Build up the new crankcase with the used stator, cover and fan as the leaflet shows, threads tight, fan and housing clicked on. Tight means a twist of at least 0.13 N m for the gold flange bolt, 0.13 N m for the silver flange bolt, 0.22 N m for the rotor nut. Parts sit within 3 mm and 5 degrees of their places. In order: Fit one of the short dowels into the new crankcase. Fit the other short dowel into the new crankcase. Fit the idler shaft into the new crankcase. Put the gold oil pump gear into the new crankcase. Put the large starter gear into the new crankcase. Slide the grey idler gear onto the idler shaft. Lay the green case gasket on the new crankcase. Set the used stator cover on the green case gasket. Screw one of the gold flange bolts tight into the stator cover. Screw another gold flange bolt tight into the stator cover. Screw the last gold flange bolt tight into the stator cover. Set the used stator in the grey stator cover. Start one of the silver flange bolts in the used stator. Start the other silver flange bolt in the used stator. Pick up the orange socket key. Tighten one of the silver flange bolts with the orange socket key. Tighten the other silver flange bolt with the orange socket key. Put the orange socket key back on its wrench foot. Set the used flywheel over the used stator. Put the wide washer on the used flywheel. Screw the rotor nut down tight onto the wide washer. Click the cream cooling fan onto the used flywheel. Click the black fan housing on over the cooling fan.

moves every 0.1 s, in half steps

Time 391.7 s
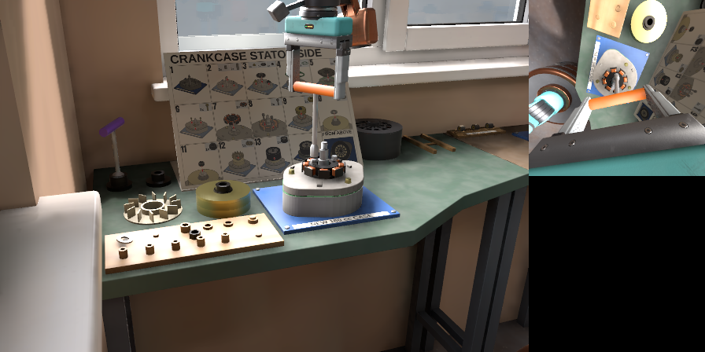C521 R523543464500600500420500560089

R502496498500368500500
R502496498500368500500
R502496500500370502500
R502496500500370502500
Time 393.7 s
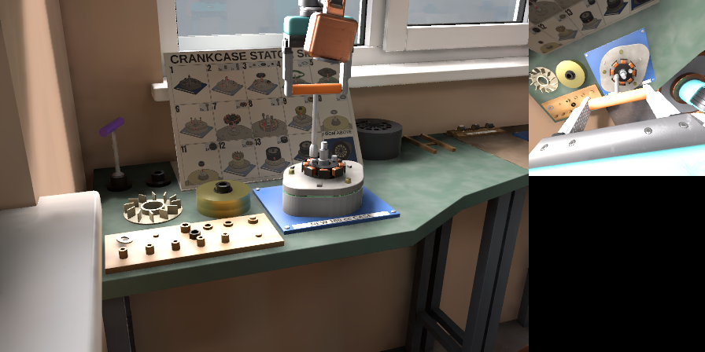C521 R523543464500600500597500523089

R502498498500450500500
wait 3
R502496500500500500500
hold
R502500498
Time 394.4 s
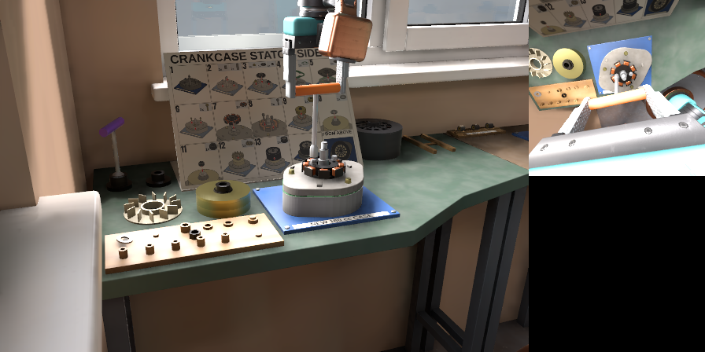C521 R523543464500600499593500538089

R502508498
R502514498
R502516500
R502512500
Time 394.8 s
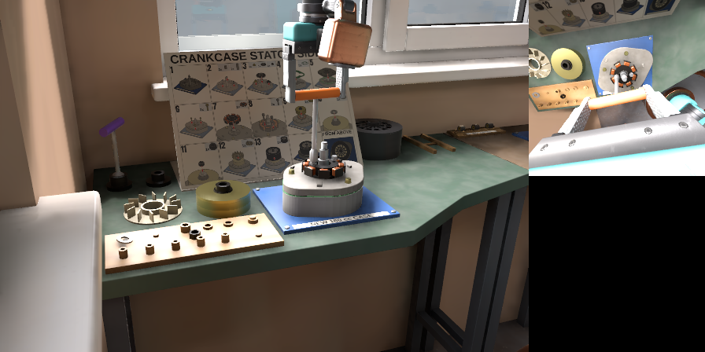C521 R523546464500600499593500538089

hold
hold
hold
R502498498500522500500
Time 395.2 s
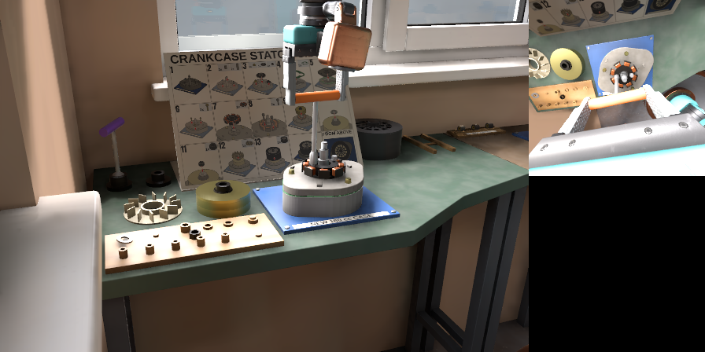C521 R523546464500600499593500537089

R502498498500548500500
R502498498500584498500
R502498498500608498500
R502498500500624500500
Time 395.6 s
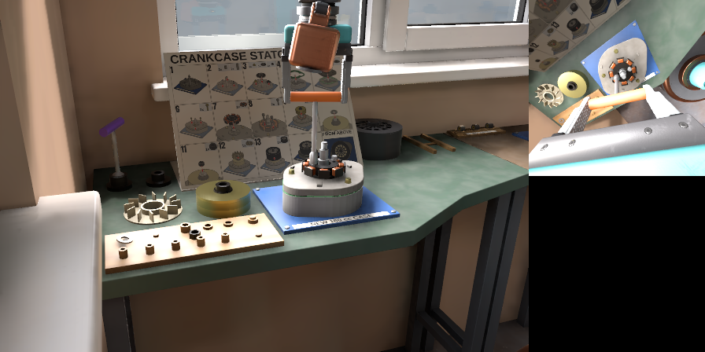C521 R523546464501600499599499485089

R502498500502630500500
R502498500502632500500
R502498500502630500500
R502498500502630500500
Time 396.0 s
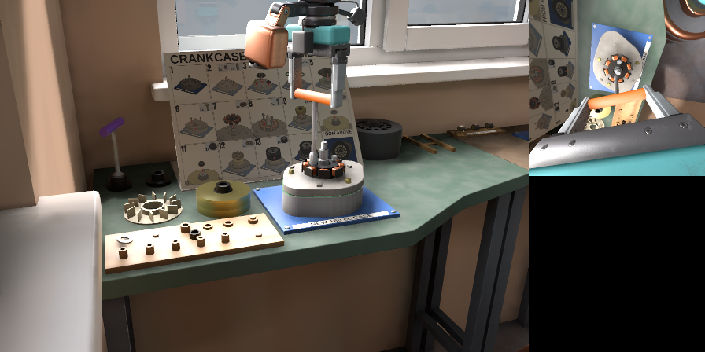C521 R523546464500600499557499418089

R502498500502630500500
R502498500502632500500
R502498500502632500500
R502498500502632500500
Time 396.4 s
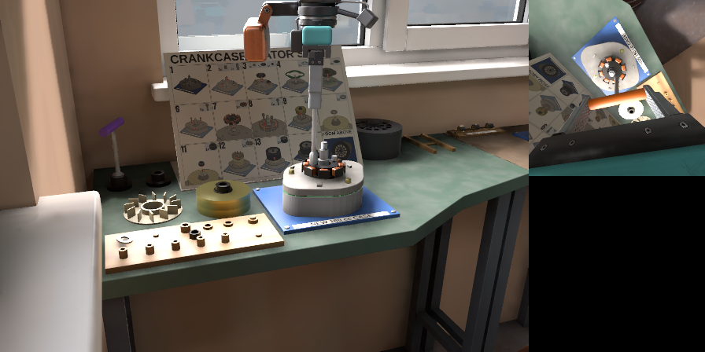C521 R523546464500600499478499402089

R502498500502630500500
R502498500502630498500
R502498500502630498500
R502498500502630498500
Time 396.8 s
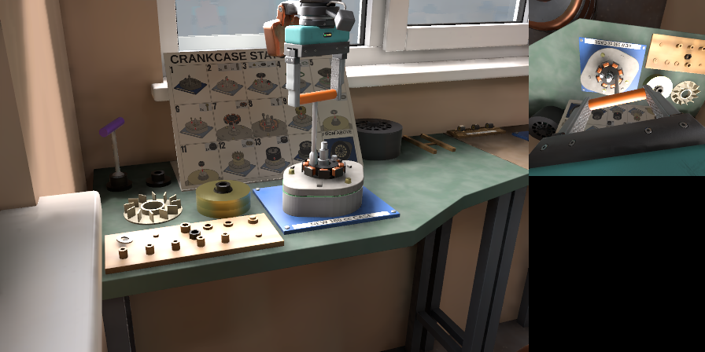C521 R523547464500600498414499449089

R502498498502630498500
R502498498502632498500
R502498500502632498500
R502498500502632498500
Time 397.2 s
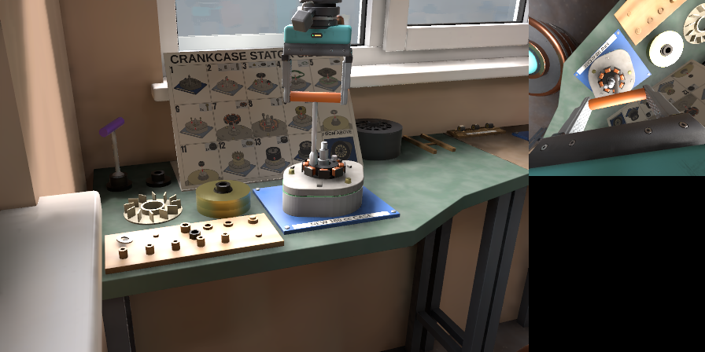C521 R523547464499600499404500529089

R502498500502630498500
R502498500502630498500
R502498500500630498500
R502496500500632498500
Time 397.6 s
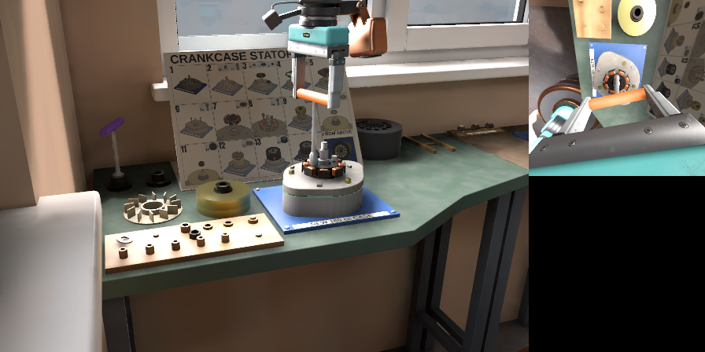C521 R523547464500600499455500589089

R502496500500628498500
R502496500500608498500
R504494499500582500500
R504484497500548500500
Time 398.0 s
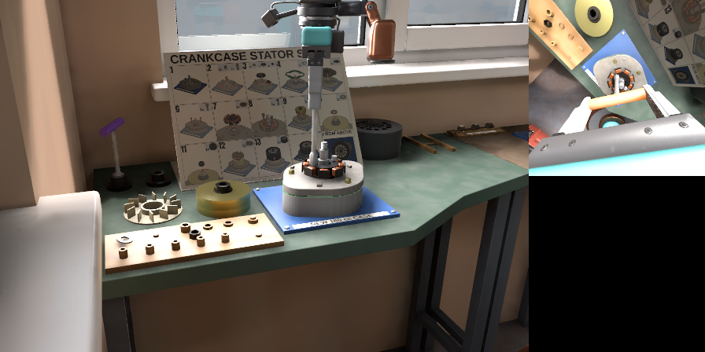C521 R523547464500600499517501599089

R504472497502518500500
R502474498502482498500
R502484500500452498500
R500496500500418500500
